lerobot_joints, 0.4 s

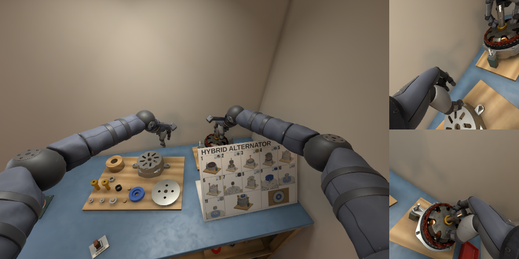R joints 81 27 -91 56 67 -48 35, 748 -201 154, -1 3 -100, 100 6 -1, 37, tips 15 21 124, 23 73 125, 6 72 125, -10 40 64, -22 39 59. L joints 81 18 -91 58 69 -47 26, 726 72 162, 1 0 -100, -93 36 -1, 25, tips 15 -19 124, 15 -74 125, 7 -44 74, -10 -41 66, -22 -40 59. Torso joints 807. Base. Camera 137 -9 673, 79 -8 -60, -10 -99 0
{"right_j1.pos": 80.6, "right_j2.pos": 27.3, "right_j3.pos": -90.7, "right_j4.pos": 56.0, "right_j5.pos": 67.2, "right_j6.pos": -48.4, "right_j7.pos": 34.8, "right_grip.pos": 38, "right_thumb_x.pos": 14.8, "right_thumb_y.pos": 20.9, "right_thumb_z.pos": 124.0, "right_index_x.pos": 23.5, "right_index_y.pos": 73.0, "right_index_z.pos": 125.4, "right_middle_x.pos": 6.5, "right_middle_y.pos": 72.1, "right_middle_z.pos": 124.8, "right_ring_x.pos": -10.0, "right_ring_y.pos": 40.1, "right_ring_z.pos": 63.7, "right_little_x.pos": -21.9, "right_little_y.pos": 38.6, "right_little_z.pos": 58.6, "left_j1.pos": 81.3, "left_j2.pos": 18.2, "left_j3.pos": -91.2, "left_j4.pos": 58.2, "left_j5.pos": 69.2, "left_j6.pos": -47.4, "left_j7.pos": 26.2, "left_grip.pos": 26, "left_thumb_x.pos": 15.2, "left_thumb_y.pos": -18.7, "left_thumb_z.pos": 124.2, "left_index_x.pos": 15.3, "left_index_y.pos": -74.1, "left_index_z.pos": 125.3, "left_middle_x.pos": 6.6, "left_middle_y.pos": -44.0, "left_middle_z.pos": 73.8, "left_ring_x.pos": -9.6, "left_ring_y.pos": -40.6, "left_ring_z.pos": 65.6, "left_little_x.pos": -21.6, "left_little_y.pos": -39.6, "left_little_z.pos": 59.3, "t1.pos": 807.0, "forward.pos": 0.0, "left.pos": 0.0, "turn_left.pos": 0.0}

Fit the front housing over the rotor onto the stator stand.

{"right_j1.pos": 81.3, "right_j2.pos": 27.6, "right_j3.pos": -90.4, "right_j4.pos": 56.6, "right_j5.pos": 67.4, "right_j6.pos": -49.4, "right_j7.pos": 34.7, "right_grip.pos": 38, "right_thumb_x.pos": 15.0, "right_thumb_y.pos": 20.9, "right_thumb_z.pos": 124.1, "right_index_x.pos": 23.4, "right_index_y.pos": 73.1, "right_index_z.pos": 125.2, "right_middle_x.pos": 6.5, "right_middle_y.pos": 72.2, "right_middle_z.pos": 124.8, "right_ring_x.pos": -10.0, "right_ring_y.pos": 40.2, "right_ring_z.pos": 66.2, "right_little_x.pos": -21.6, "right_little_y.pos": 38.6, "right_little_z.pos": 59.2, "left_j1.pos": 81.3, "left_j2.pos": 18.2, "left_j3.pos": -91.2, "left_j4.pos": 58.3, "left_j5.pos": 69.2, "left_j6.pos": -47.4, "left_j7.pos": 26.3, "left_grip.pos": 23, "left_thumb_x.pos": 14.7, "left_thumb_y.pos": -19.9, "left_thumb_z.pos": 124.3, "left_index_x.pos": 14.8, "left_index_y.pos": -73.3, "left_index_z.pos": 124.9, "left_middle_x.pos": 6.6, "left_middle_y.pos": -43.0, "left_middle_z.pos": 73.7, "left_ring_x.pos": -9.6, "left_ring_y.pos": -39.7, "left_ring_z.pos": 65.7, "left_little_x.pos": -20.6, "left_little_y.pos": -38.6, "left_little_z.pos": 59.4, "t1.pos": 807.0, "forward.pos": 0.0, "left.pos": 0.0, "turn_left.pos": 0.0}
